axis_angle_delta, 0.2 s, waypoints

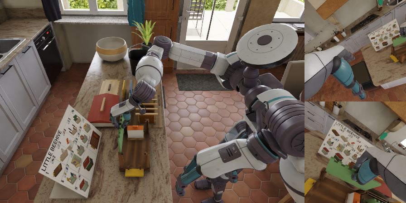R 769 54 1198, 6 0 -100, 99 -15 6, 3, tips 22 45 153, 30 67 155, 6 69 154. L 526 544 1492, 0 0 -100, -100 0 0, 119, tips 21 14 152, 30 -130 154, 6 -130 154. Base. Camera 712 767 1986, -12 -74 -66, -99 14 2

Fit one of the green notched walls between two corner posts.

right position: 0.0 0.0 -1.6; gripper: 0.1; thumb: 0.2 1.5 -0.5; index: -0.1 -1.1 -0.4; middle: 0.0 -0.4 -0.2
left position: 0.0 0.0 0.0
base: 0.0 0.0 0.0
